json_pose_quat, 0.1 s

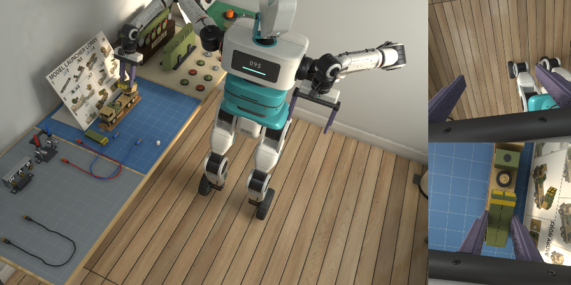R 206 -595 912, 23 0 -97, -1 -100 0, 39. L 339 281 1184, 0 0 -100, 0 -100 0, 128. Base. Camera 1469 315 2191, -64 -22 -74, -41 91 9
{"right": {"position": [0.206, -0.595, 0.912], "rotation": [0.002, 0.993, -0.003, 0.114], "gripper": 0.039}, "left": {"position": [0.339, 0.281, 1.184], "rotation": [0.000, 1.000, 0.000, 0.000], "gripper": 0.128}, "base": [0.000, 0.000, 0.000]}

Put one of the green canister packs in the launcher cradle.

{"right": {"position": [0.210, -0.595, 0.903], "rotation": [0.002, 0.993, -0.003, 0.115], "gripper": 0.035}}
